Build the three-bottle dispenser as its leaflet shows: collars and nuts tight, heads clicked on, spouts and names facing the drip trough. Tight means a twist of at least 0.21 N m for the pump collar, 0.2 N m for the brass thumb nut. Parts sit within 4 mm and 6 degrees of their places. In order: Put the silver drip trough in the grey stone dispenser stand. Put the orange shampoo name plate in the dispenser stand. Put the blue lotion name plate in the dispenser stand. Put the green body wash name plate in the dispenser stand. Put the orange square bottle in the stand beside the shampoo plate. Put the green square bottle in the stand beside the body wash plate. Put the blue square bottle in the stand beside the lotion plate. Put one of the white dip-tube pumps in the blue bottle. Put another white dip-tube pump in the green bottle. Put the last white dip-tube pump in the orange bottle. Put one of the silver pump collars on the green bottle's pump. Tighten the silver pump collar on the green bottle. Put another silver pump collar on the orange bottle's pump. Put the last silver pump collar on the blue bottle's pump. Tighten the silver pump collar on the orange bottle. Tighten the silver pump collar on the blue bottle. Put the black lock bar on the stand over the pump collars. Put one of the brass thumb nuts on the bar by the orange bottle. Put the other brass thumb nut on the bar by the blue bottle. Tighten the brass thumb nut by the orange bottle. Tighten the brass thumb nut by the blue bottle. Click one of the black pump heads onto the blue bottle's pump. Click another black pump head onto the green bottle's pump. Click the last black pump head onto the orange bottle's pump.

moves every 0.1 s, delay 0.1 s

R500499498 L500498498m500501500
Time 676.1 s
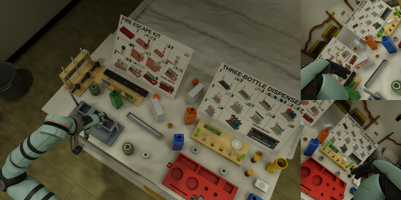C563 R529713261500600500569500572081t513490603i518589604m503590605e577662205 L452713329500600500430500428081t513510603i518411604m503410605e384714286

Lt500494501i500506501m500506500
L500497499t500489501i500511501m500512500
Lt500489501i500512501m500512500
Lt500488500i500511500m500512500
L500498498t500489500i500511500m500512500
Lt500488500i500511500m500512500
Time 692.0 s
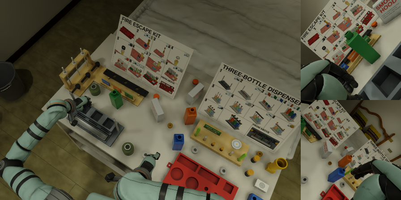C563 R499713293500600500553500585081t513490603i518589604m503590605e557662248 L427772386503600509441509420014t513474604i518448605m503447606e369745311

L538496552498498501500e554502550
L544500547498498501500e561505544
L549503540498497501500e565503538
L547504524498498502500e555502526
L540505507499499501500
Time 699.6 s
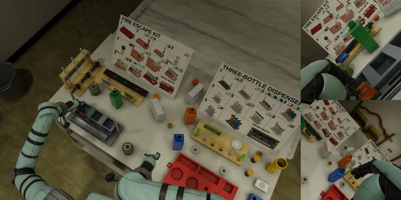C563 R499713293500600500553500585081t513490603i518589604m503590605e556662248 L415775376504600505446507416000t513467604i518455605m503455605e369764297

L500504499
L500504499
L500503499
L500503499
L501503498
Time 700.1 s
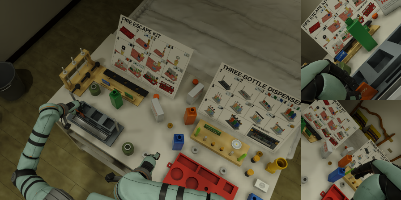C563 R499713293500600500553500585081t513490603i518589604m503590605e556662248 L414778376504600505446507416000t513467604i518455605m503455605e370766296

L501503498
L500503499
L500503499
L500503499
L500504499
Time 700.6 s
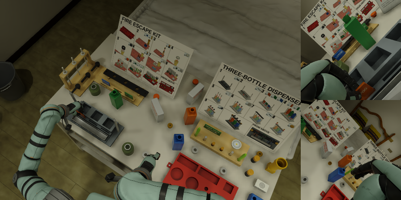C563 R499713293500600500553500585081t513490603i518589604m503590605e556662248 L414781376504600505446507416000t513467604i518455605m503455605e370768295

L500503498
L500502498
L500498499
hold
hold
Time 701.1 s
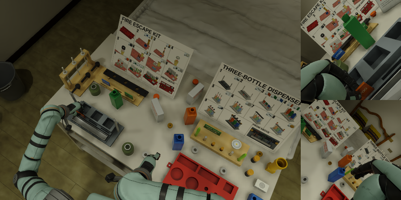C563 R499713293500600500553500585081t513490603i518589604m503590605e556662248 L414781376504600505446507416000t513467604i518456605m503455605e371768294

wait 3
Lt501491497i499507497
Lt500496499i499503499m500502500
Lt500501500i500499500m500499500
Lt500501500
Lt500501500i500498500m500497500
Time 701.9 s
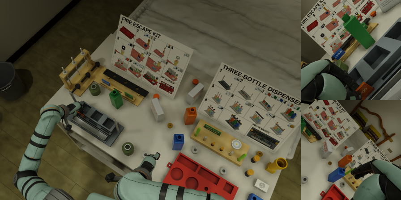C563 R499713293500600500553500585081t513490603i518589604m503590605e556662248 L414781376504600505446507416001t513468604i518455606m503455605e371768294

Lt500502500i500497500m500497500
Lt500504500i500494500m500494500
Lt500506500i500491500m500493500
Lt500504500i500494500
hold
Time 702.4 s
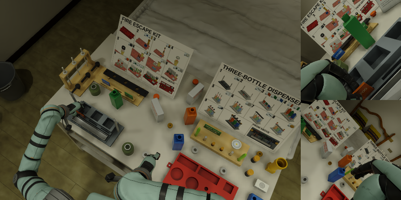C563 R499713293500600500553500585081t513490603i518589604m503590605e557662248 L414781376504600505446507416011t513473604i518449605m503449605e371768294

Lm501499500
hold
L501497498
L502490498
L503480499
L516474499500499500500
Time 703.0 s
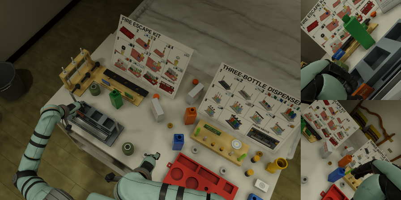C563 R499713293500600500553500585081t513490603i518589604m503590605e556662248 L415779375504600505445507416016t513475604i518446605m504446605e369765296

L533474499i499500500
L548476499499500501500e511484532
L558478499e519483538
L562480500e525483540
L563481500500500500500e531485540
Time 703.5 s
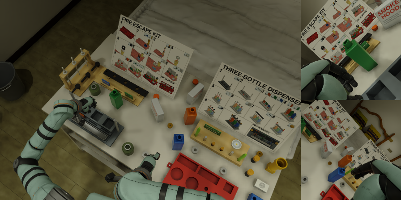C563 R499713293500600500553500585081t513490603i518589604m503590605e556662248 L438767376502600504446505416016t513475604i517446605m504446605e376755313

L563483499e539488539
L564485499499500499500e545491536
L565486499e552494533
L565486499500500500500e557495528
L565488499500500500500e560495522
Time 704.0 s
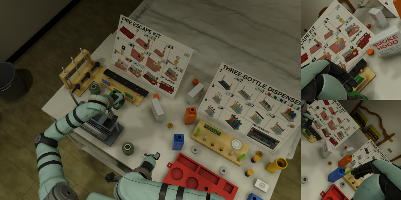C563 R499713293500600500553500585081t513490603i518589604m503590605e556662248 L473760376501600502447503415016t513475604i517446605m504446605e402749333

L565489498e562495517
L565490498500500499500e562494512
L563492498500500500500e561492506
L553496498500500500500
L540500498500500500500
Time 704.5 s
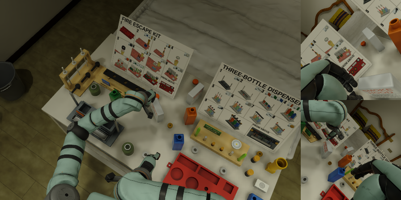C563 R499713293500600500553500585081t513490603i518589604m503590605e556662248 L504755376500600501447501415016t513475604i517446605m504446605e429746338

L522501498
L508500498
hold
hold
hold
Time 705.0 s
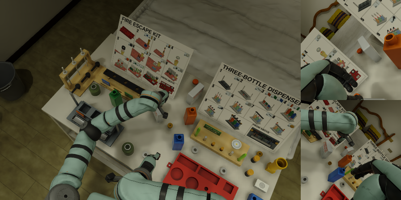C563 R499713293500600500553500585081t513490603i518589604m503590605e556662248 L516756376500600501448500415016t513475604i517446605m504446605e439744338

B500504500
B500513500
B500523499
B500533499
B500542499
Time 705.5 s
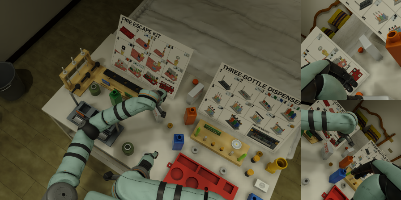C563 R496713295499600500553500585081t513490603i518589604m503590605e552662251 L512756378500600501447501415016t513475604i517446605m504446605e434744340

B500550498
B500557498
B500561498
B500564498
L499498499 B500566498
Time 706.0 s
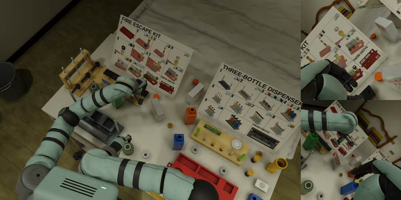C563 R471713311500600500554500584081t513490603i518589604m503590605e528662266 L488756394500600501447501415016t513475604i517446605m504446605e411744356

B500566497
B500563497
B500559498
B500554499
B500547499
